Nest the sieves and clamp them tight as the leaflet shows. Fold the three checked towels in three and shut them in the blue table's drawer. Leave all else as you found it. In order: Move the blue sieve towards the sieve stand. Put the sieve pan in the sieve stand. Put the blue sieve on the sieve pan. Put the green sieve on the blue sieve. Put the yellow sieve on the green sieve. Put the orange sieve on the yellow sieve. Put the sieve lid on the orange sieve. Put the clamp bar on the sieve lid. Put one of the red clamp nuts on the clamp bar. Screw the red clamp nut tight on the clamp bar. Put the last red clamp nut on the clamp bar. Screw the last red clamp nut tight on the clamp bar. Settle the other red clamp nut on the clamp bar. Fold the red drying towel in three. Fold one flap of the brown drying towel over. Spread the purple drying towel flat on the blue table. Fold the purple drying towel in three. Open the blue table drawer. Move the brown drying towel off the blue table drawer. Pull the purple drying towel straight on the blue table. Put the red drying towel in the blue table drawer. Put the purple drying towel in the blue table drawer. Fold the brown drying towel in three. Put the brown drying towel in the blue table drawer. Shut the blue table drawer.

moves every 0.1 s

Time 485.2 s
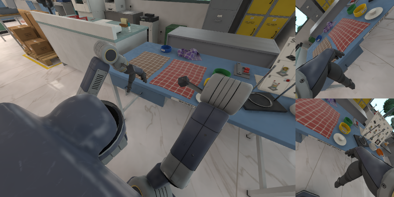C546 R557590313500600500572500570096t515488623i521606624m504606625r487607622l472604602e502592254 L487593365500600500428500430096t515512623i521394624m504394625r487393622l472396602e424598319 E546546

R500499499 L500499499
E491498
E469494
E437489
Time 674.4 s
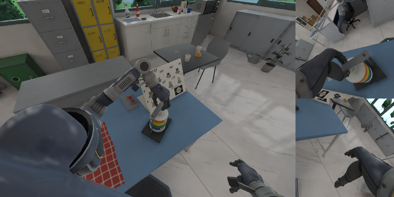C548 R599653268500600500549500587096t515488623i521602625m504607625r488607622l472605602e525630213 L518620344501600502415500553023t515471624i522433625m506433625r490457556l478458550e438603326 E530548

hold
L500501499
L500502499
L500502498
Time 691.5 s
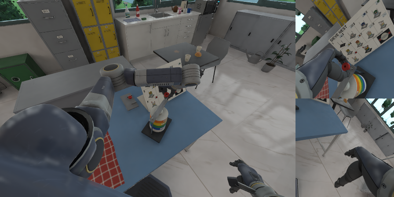C548 R599653268500600500549500587096t515488623i521602625m504607625r488607622l472605602e524630213 L529613359500600500551500414024t515472624i523433625m506432625r490457556l478458551e466570343 E530548

hold
L499502499e499494501
L499504499e499492501
L499505499e498493501
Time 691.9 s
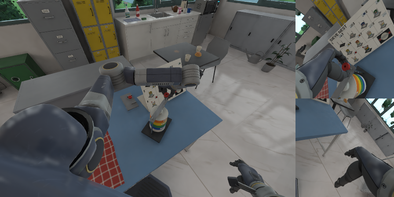C548 R599653268500600500549500587096t515488623i521602625m504607625r488607622l472605602e525631213 L529614360500600500551500414024t515472624i523433625m506432625r490457556l478458551e466568343 E530548

L499507499e500497500
L499507499e500497500
L499506499e501496500
L499505499e501494500
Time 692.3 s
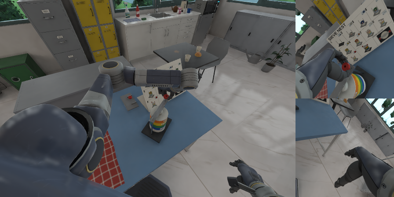C548 R599653268500600500549500587096t515488623i521602625m504607625r488607622l472605602e524630213 L529617360500600500551500414024t515472624i523433625m506432625r490457556l478458551e465567343 E530548

Re502502500 L500503499e500493501
L500503499e500492501
Re503504500 L499503499e501494500
L500502499e502492500
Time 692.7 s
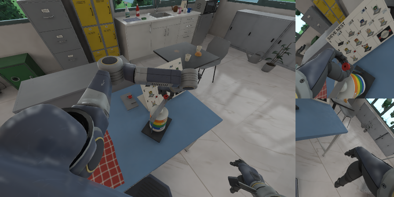C548 R599652268500600500549500587096t515488623i521602625m504607625r488607622l472605602e525631213 L529618360500600500550500414024t515472624i523433625m506432625r490457556l478458551e465563343 E530548

Le502493500
hold
Le501497501
hold
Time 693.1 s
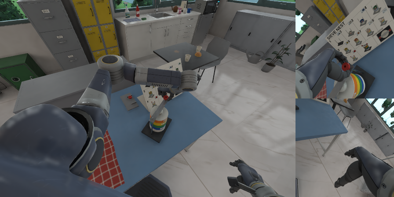C548 R599653268500600500549500587096t515488623i521602625m504607625r488607622l472605602e524630213 L529619360500600500551500414024t515472624i523433625m506432625r490457556l478458551e466561343 E530548

hold
L499500499
hold
Le500497500
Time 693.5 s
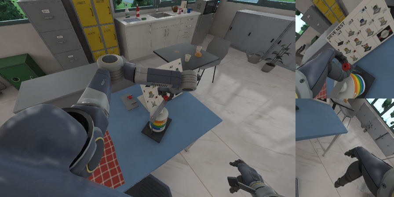C548 R599653268500600500549500587096t515488623i521602625m504607625r488607622l472605602e524630213 L529619360500600500551500414024t515472624i523433625m506432625r490457556l478458551e465561343 E530548

L500500499e501493500
Le501492500
Re502503500 L500501499e502492500
R500500499 Le501496500
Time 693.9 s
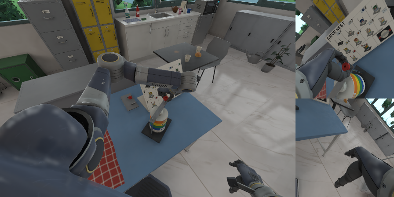C548 R599654268500600500549500587096t515488623i521602625m504607625r488607622l472605602e524630213 L529621360500600500551500414024t515472624i523433625m506432625r490457556l478458551e466558343 E530548

Re503504500 L500501499
Le500500500
hold
hold
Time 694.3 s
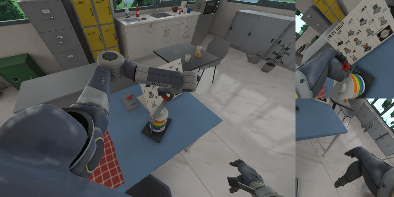C548 R599653268500600500549500587096t515488623i521602625m504607625r488607622l472605602e524630213 L529621360500600500551500414024t515472624i523433625m506433625r490457556l478458551e466558343 E530548

hold
hold
hold
L499500499
L499501499
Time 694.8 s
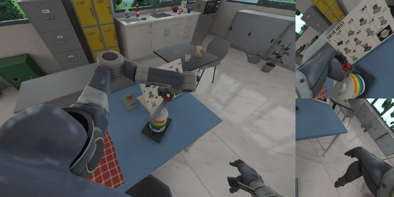C548 R599654268500600500549500587096t515488623i521602625m504607625r488607622l472605602e524630213 L529621360500600500551500414024t515472624i523433625m506433625r490457556l478458551e466558343 E530548

L500501499
L500501499
L500501499
hold
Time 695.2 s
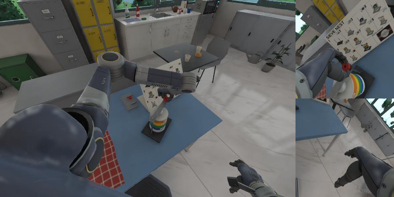C548 R599654268500600500549500587096t515488623i521602625m504607625r488607622l472605602e524630214 L529622360500600500551500414024t515472624i523433625m506433625r490457556l478458551e466558343 E530548

L500500499
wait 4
L499500499
L499501499
hold
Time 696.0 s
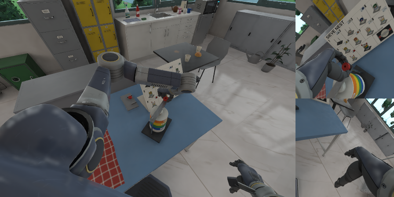C548 R599654268500600500549500587096t515488623i521602625m504607625r488607622l472605602e524630213 L529622360500600500551500414024t515472624i523433625m506433625r490457556l478458551e466559343 E530548

L500501499
L500501499
hold
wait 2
L500500499t501483495
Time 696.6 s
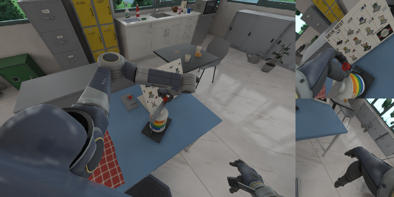C548 R599654268500600500549500587096t515488623i521602625m504607625r488607622l472605602e524630214 L529623360500600500551500414024t515472624i523433625m506433625r490457556l478458551e466559343 E530548

hold
hold
L499501499
hold
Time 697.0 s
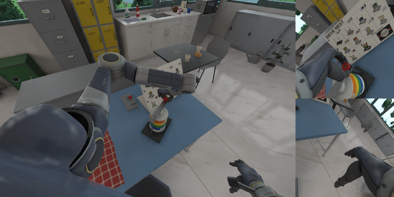C548 R599654268500600500549500587096t515488623i521602625m504607625r488607622l472605602e524630214 L529623360500600500551500414024t515472624i523433625m506432625r490457556l478458551e466559343 E530548

L500501499
L500500499
hold
hold
L500500499500502500500
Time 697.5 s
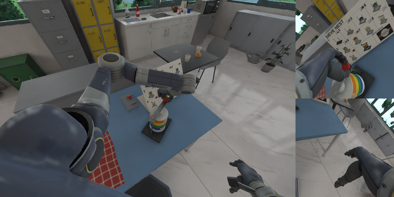C548 R599654268500600500549500587096t515488623i521602625m504607625r488607622l472605602e524630214 L529623360500600500550500414024t515472624i523434625m506432625r490457556l478458551e466559343 E530548

L500500499500504500500
L499500499500508500500
L499500499500511500500
L500500499500514500500e489494500
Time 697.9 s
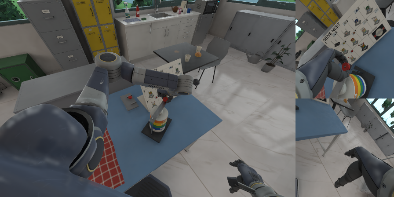C548 R599654268500600500549500587096t515488623i521602625m504607625r488607622l472605602e524630214 L529623360500600500538500408024t515472624i523434625m506433624r490457556l478458551e463559343 E530548

L500500499500517500500
L500500499500518500500
L499500499500517500500
L499500499500517500500
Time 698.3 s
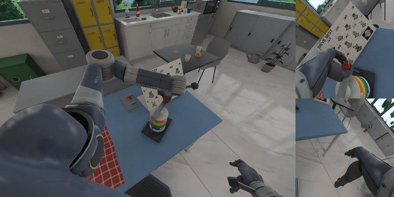C548 R599653268500600500549500587096t515488623i521602625m504607625r488607622l472605602e525631214 L529623360499600500513500401024t515472624i523434625m506433624r490457556l478458551e457557343 E530548

L500500499500517500500e484494498
Re501500500 L500500499500517499500
L499500499500517499500
L499500499500518500500
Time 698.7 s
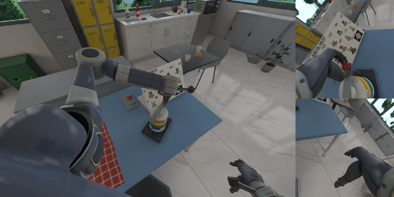C548 R599653268500600500549500587096t515488623i521602625m504607625r488607622l472605602e525631214 L528623360500600500487500401024t515472624i523434625m506433624r490457556l478458551e449554342 E530548

L500500499500518500500
L500500499500517500500
L500500499500517500500
L500500499500517500500
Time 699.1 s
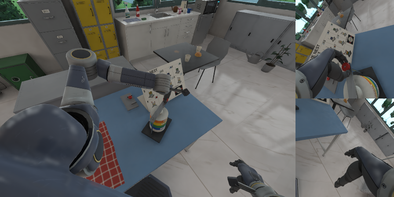C548 R599653268500600500549500587096t515488623i521602625m504607625r488607622l472605602e525631214 L528623360499600500465500407024t515472624i523434625m506433624r490457556l478458551e442554340 E530548

L499500499500517499500e486499495
L499500499499517499500
L500500499500517500500
L500500499500517500500
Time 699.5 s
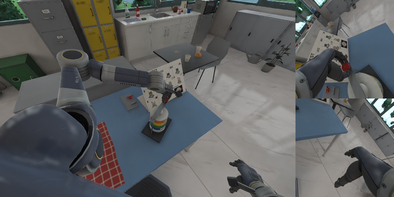C548 R599654268500600500549500587096t515488623i521602625m504607625r488607622l472605602e525630214 L528624360500600500439500421024t515472624i523434625m506433624r490457556l478458551e436554338 E530548

L499501499500517500500e489497495
Re502503500 L500501499500517500500
L500500499500517500500
L500500499500516500500
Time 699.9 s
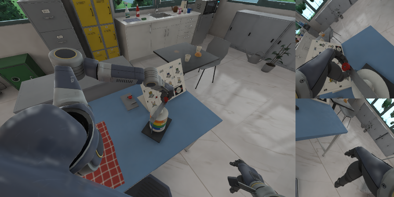C548 R599653268500600500549500587096t515488623i521602625m504607625r488607622l472605602e525631214 L528623360500600500421500439024t515472624i523434625m506433624r490457556l478458551e432552336 E530548

L500500499500513500500
L500501500500509500500
L500500499500506500500
L500500499
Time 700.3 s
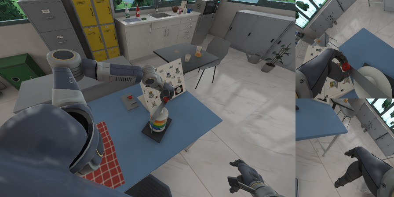C548 R599653268500600500549500587096t515488623i521602625m504607625r488607622l472605602e525631214 L528623360500600500414500449024t516472624i523434625m506433624r490457556l478458551e430553336 E530548

hold
hold
L500500499500502500500
L500501499500504500500
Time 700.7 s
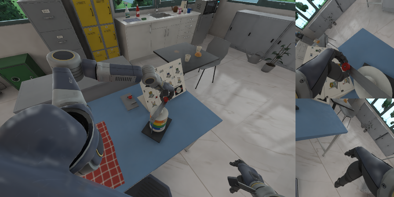C548 R599653268500600500549500587096t515488623i521602625m504607625r488607622l472605602e525631214 L528623360500600500413500451024t516472624i523434625m506433624r490457556l478458551e430553336 E530548

L500501499500508500500
L500500499500512500500
L500500499500515500500e499508500
L500501500500516500500
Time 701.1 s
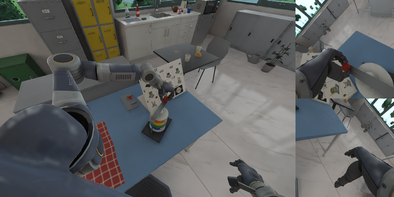C548 R599653268500600500549500587096t515488623i521602625m504607625r488607622l472605602e525631214 L528623360500600500405500468024t516472624i523434625m506433624r490457556l478458551e429556335 E530548

L500501499500517500500
L500500499500518500500t499482495m501507498
L500501499500518500500
L500501499500518500500
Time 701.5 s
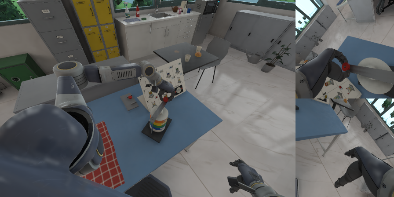C548 R599653268500600500549500587096t515488623i521602625m504607625r488607622l472605602e525631214 L528623360500600500400500493024t515472624i523434625m507433625r490457556l478458551e429563336 E530548

L500501499500517500500e508512503
L500501499500517500500
L500501499500518501500
L500501499500518501500
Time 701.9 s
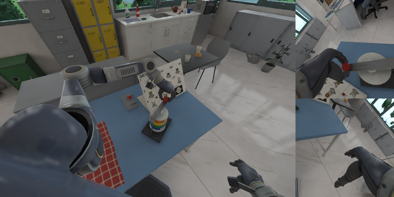C548 R599653268500600500549500587096t515488623i521602625m504607625r488607622l472605602e525631214 L528623360500600500401500516024t515472624i524434625m507433625r490457556l478458551e432568337 E530548

L500501500500517500500
L500501500500517500500e514504505
L500501499500518500500
L500501499500518501500
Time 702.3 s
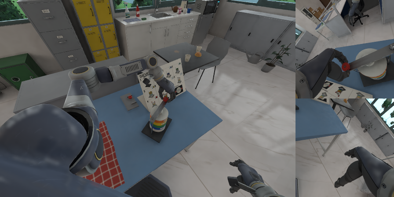C548 R599653268500600500549500587096t515488623i521602625m504607625r488607622l472605602e525631214 L528623360501600499410501544024t515472624i524434625m507433625r490457556l478458551e437570339 E530548

L500501500500517501500
L500501499500517501500
L500501499500518500500t501482494i498508498e519499505
L500501500500518500500
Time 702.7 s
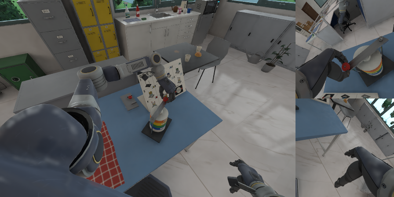C548 R599653268500600500549500587096t515488623i521602625m504607625r488607622l472605602e525631214 L528623360501600499423501563024t515472624i523434625m507432625r490457556l478458551e445571341 E530548

L500501499501517501500
L501501499501517501500
L501501499500516501500
L500501499500514501500
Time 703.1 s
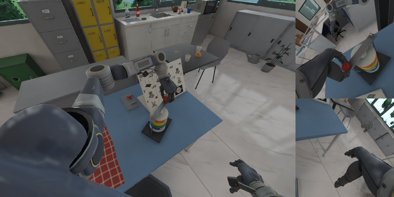C548 R599653268500600500549500587096t515488623i521602625m504607625r488607622l472605602e525631214 L528623360500600499441501581024t515472623i523433625m507432625r490457556l478458551e452571342 E530548

L500501499500510500500
L500501499500506500500
Le505497501
hold
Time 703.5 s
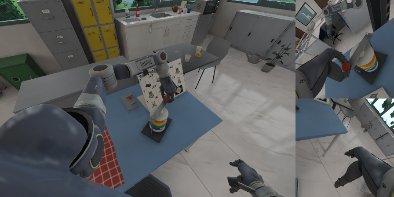C548 R599653268500600500549500587096t515488623i521602625m504607625r488607622l472605602e525631214 L528624360501600499449501586024t515472623i523433625m507432625r490457556l478458551e455570342 E530548

L500501499501500501500
hold
Lt501487497i499506499m499507498
Lt500496499i500502499m500502499
Lt500501500i500499500m500499500
Lt500502500i500498500m501498500
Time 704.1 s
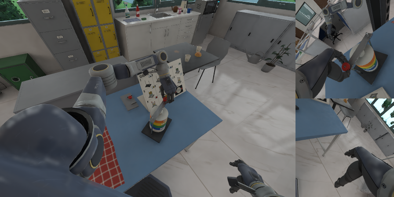C548 R599653268500600500549500587096t515488623i521602625m504607625r488607622l472605602e525630214 L528624360501600499449501586027t515474624i523432625m507431625r490457556l478458551e455570342 E530548

Lt500503500i500497500m500497500
Lt500504500i500496500m500496500
Lt500506500i500494500m500495500r500500503l501502502
Li500496500m500496500r500501504l501503503
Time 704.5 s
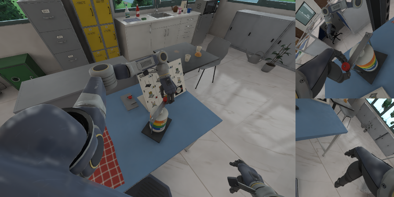C548 R599653268500600500549500587096t515488623i521602625m504607625r488607622l472605602e524630213 L528624360500600500449500586036t515478624i523427625m507427625r490458557l478459552e455570342 E530548

Lt500504500m499498500r500502507l500502506
Lt500502501
Lr500499503l501500503
Li501499500r500500502l501500502
Lr500500502
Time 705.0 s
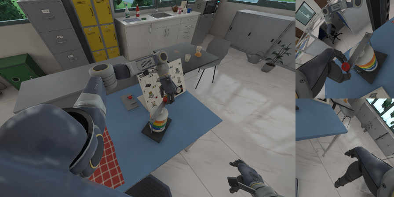C548 R599653268500600500549500587096t515488623i521602625m504607625r488607622l472605602e524630213 L528624360500600500449500586042t515481625i524425625m506425625r490459565l479461558e455570342 E530548

Ll500500502
Lr500501501l500500501
hold
L500500499500496500500
L500500499500491500500
L500499498500482500500
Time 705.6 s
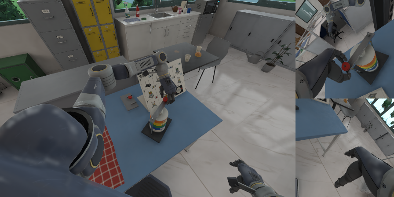C548 R599653268500600500549500587096t515488623i521602625m504607625r488607622l472605602e524630213 L528624360500600500444500583042t515481625i524424625m506425625r490460566l479461559e453570342 E530548

L499499498500474500500e473501496
L499499498500467500500
L499499498500463500500
L500499498500462500500e467496490
